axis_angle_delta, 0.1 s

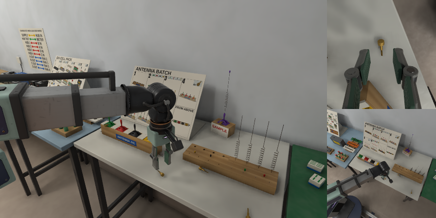R 373 536 61, -1 1 -100, -42 -91 0, 33. Base. Camera 665 128 476, -52 75 -41, 83 56 -2

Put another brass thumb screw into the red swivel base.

position: 0.5 -0.2 -1.3; rotation: -0.20 -0.26 0.94 1.1
base: 0.0 0.0 0.0
